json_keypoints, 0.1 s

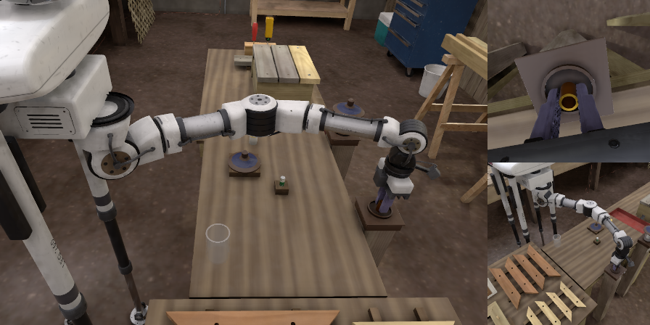R 921 17 68, 0 0 -100, -2 -100 0, 20. Base. Camera 479 -608 720, 7 77 -63, 100 -5 5
{"arm": {"points": [920.9, 17.5, 187.7, 921.5, 37.4, 67.7, 920.6, -3.0, 67.8]}, "base": [0.0, 0.0, 0.000]}

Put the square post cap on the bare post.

{"arm": {"points": [920.9, 17.6, 181.7, 921.6, 42.4, 61.7, 920.5, -7.9, 61.8]}, "base": [0.0, 0.1, 0.000]}
